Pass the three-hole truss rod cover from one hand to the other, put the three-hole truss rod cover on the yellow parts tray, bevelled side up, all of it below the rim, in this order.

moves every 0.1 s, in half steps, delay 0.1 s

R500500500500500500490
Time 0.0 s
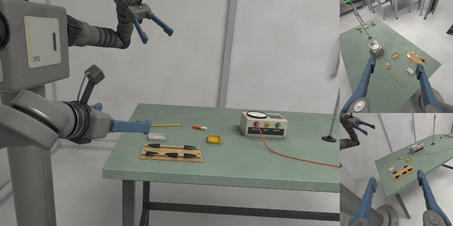C517 R476554407537525590590513459124e369546351 L491509537563564456430524433124e436517632

R514506502496504505500
R534516505490508513475
R556530521480518527500
R572542543472526539463
R580550567466536545500
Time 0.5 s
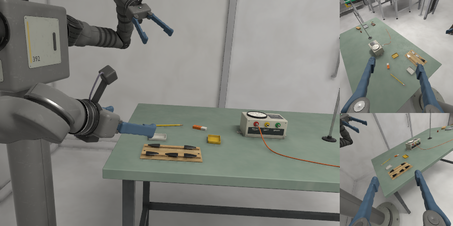C517 R483558410539538584585521451087e375544350 L491509537563564456430524433124e436517632

R582554586463542548488
R577554600460548547500e615500527
R573554608459552546488
R568554614460556543500
R566554615460558537487
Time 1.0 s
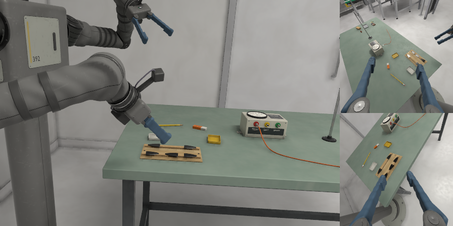C517 R498569427542569559559529425063e393544354 L491509537563564457430524433124e436517632

R563556618460560533500
R561558619460562530492
R559566619459562528500e675452637
R556574615458562524500e668424652
R551574595463552518500e637416640
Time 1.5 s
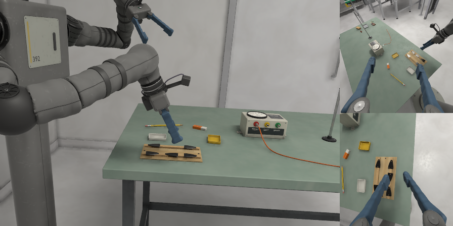C517 R511582452539590520516515402042e428542375 L491509537563564457430524433124e436517632

R543570565474538509500e594434612
R530552533485522504500e553458571
R515532514
R505514506
hold
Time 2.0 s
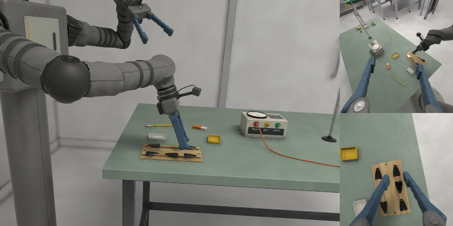C517 R518594463535594498494500400042e447530396 L491509537563564456430524433124e436517632

hold
R501502502500500500500
R507518500e504498505
R512534499500502500500e504496509
R514542499e506494511
R514540499e506494511
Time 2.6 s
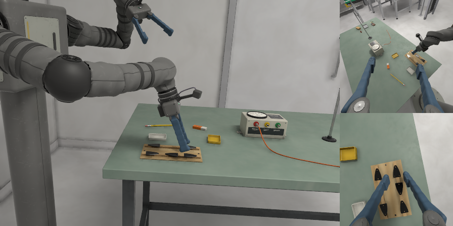C517 R519596463535594498493500400042e448529396 L491509537563564456430523433124e436517632

R513536500e504498509
R510530500
R507518500
R502510499
hold
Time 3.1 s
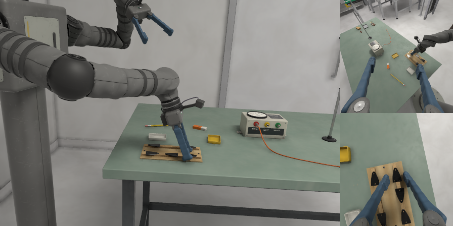C517 R521603463535594497493500400042e449529399 L491509537563564456430524433124e436517632

hold
R502504499500500500490
R502504499500500500490
R502504499500500500490
hold
R500504500500500500486
hold
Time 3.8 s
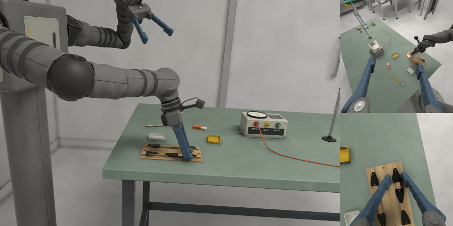C517 R521603463535594498493500400032e449529399 L491509537563564456430524433124e436517632

hold
hold
R500504500500500500492
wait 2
R500484500500498500500 L510518490497500502495
R500466503500492497500 L522540479492498506483
R502446506504474492500 L538570461485498514500
R502440509506452485500 L551592447477496520469
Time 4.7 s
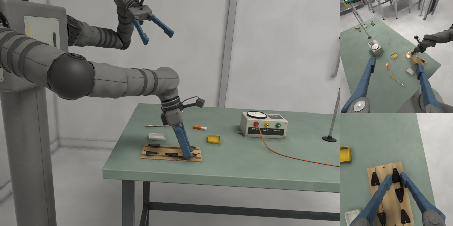C517 R521601463535594498494500400026e449528398 L492512536563564455430521432124e436518631

R502442513507436480500 L557608435469494528500
R500450517509428478500 L560616430462492536470
R500456520509424476500 L558618427456490545500e520620440
R500462520512422476500 L558618424453490550485
R498466521513422478500 L554612425453488557500
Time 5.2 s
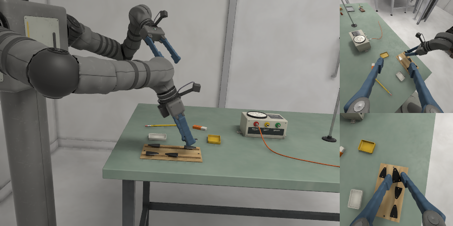C517 R522590466544588519536502407026e444526387 L504533523551565443431490428078e441537623

R497470522514424479500 L549606429454488562485
R495472524518426481500 L543598430456488565500
R495476524522426486500 L537590432459490568483
R495476524523426488500 L533584430463490570500
R496478528524426489500 L529578431467492572488
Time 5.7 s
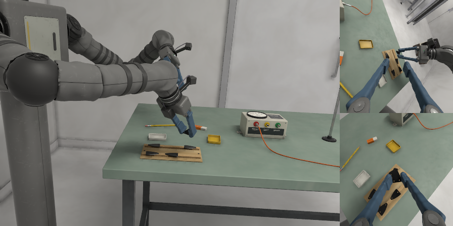C517 R521584470536579550580502440026e438528379 L513555508527561425453441435034e445558607

R492480533524428489500 L525574429471494572500e530544410
R490482537524432489500 L521570427476496568500e530536410
R491484534520442490500 L514560432484496552500e526528421
R491486532517454492500 L507548440492498533500
R494490522509472496500 L503530460496498515500
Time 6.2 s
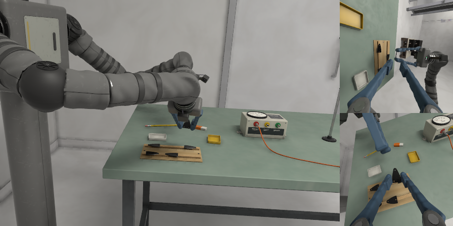C517 R519580477510567574599502485026e441532386 L519570493501551414492414449022e450566588

hold
hold
hold
L502500499500500500500
hold
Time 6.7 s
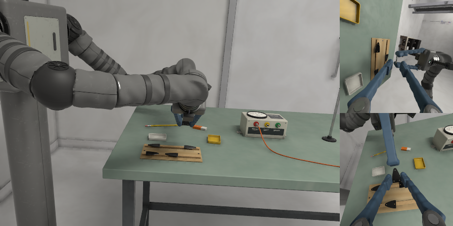C517 R519579479502564577600500498026e444532390 L519574488498550413499413450022e451568584

hold
hold
L498508484
L499516468
L498520461
L499518466
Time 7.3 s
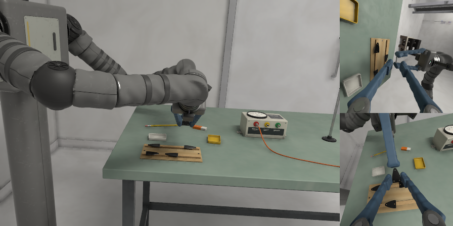C517 R519579479502564577600500497026e444532390 L519575486498550413499413450022e452568582

L499512478
hold
hold
L500502497500500500478
hold
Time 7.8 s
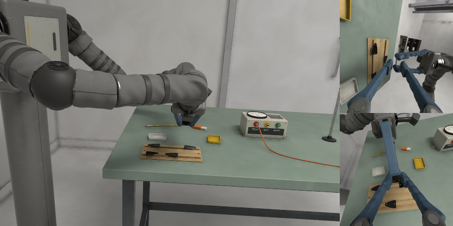C517 R519579479502564577600500497026e444532390 L519577482498550413499413450022e452570580

L500500500
hold
hold
hold
hold
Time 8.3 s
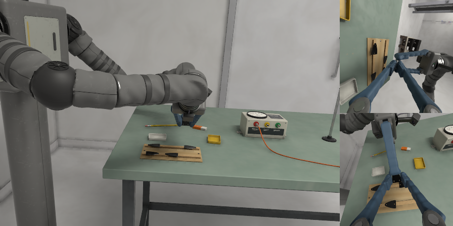C517 R519579480502564577600500497026e444533390 L519577482498550413499413450001e452570579

hold
R502500499501498502516
hold
hold
hold
R499500498500500500500 L502500503
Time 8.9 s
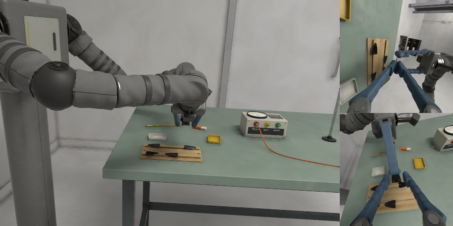C517 R519579479502563577600500498042e444533391 L519577482498550413499413450000e452570580

R496496488 L510496517503500500500
R494490472 L522492533506498501500
R488480454 L549496553517498500500
R481472437 L576506565530496500500
R471466424 L602522573543494500500
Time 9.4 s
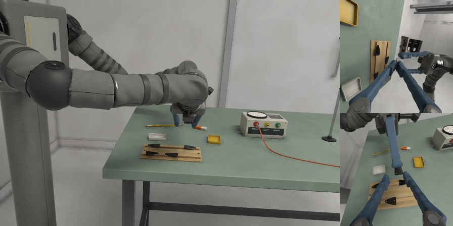C517 R518578476502563577600500498042e442532388 L522577486499553415499415447000e454567581

R462460416 L614536572550492503500
R458460417 L613550568551492502500
R457460425 L603560558551492502500
R463468440 L578564544543492500500
R472476456 L550558527532494499500
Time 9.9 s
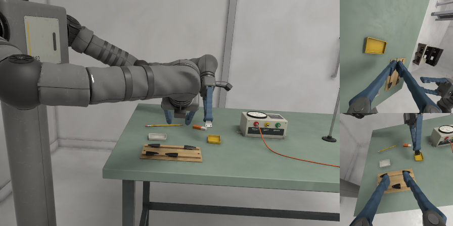C517 R511570459502563577600500497042e433528374 L544584500500576436503436424000e469547577

R482486473 L526540515519496498500e511492472
L509522506
hold
L500504500
hold
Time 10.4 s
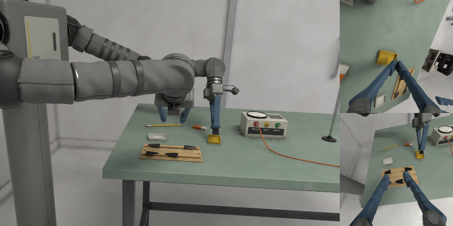C517 R507567454502563577600500498042e429526369 L550592504502585447505447415000e472544571

hold
L499512498
L498526497
L496534498
L497532500
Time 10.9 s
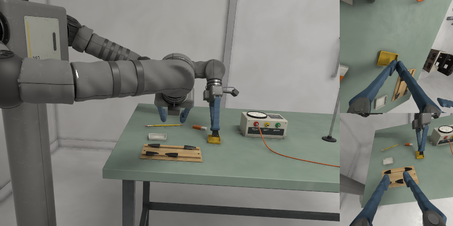C517 R507567454502563577600500498042e429526369 L550595503502585447505447415000e472544570

L498526501
L500522500
L500514500
L500508500
hold
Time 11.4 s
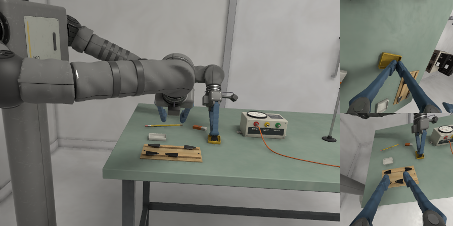C517 R507567454502563577600500498042e429526369 L550600503502585447505447415000e471547570

hold
hold
L500500500500500500510
L500500500500500500508
hold
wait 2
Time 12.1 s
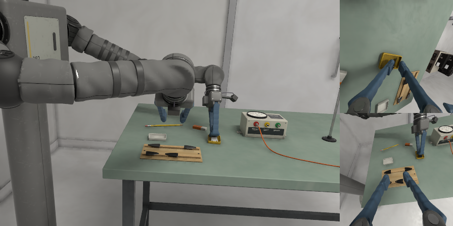C517 R507567454502563577600500498042e429526369 L550600503502585447505447415014e471547570

hold
L499500506
L499500516
L498500527
L498500534
L498494537
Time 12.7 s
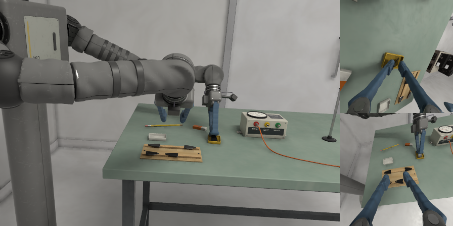C517 R507567454502563577600500498042e429526369 L550600507502585447505447415014e471547572

L498482541
L496458545500500500522
L496428545
L497410540500500500536
L500408530
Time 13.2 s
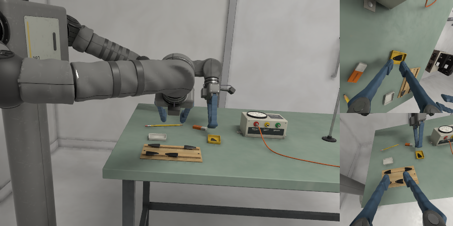C517 R507567454502563577600500498042e429526369 L549592515503585447505447415030e470545579

L499428518
Le504484505
L498484504
hold
L500498500
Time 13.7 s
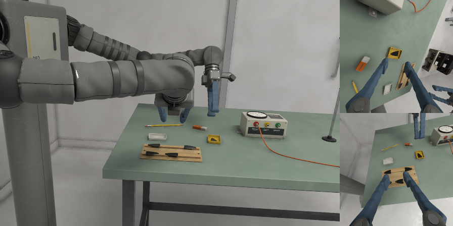C517 R507567454502563577600500498042e429526369 L549581518502585447505447415050e471539583

hold
hold
L500500500
hold
hold
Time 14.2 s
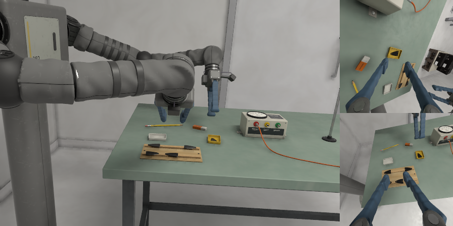C517 R507567454502563577600500498042e429526369 L549581518502585447505447415050e471539583

hold
hold
hold
hold
hold
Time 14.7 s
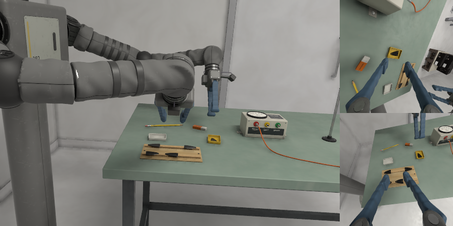C517 R507567454502563577600500498042e429526369 L549581518502585447505447415050e471539583

done
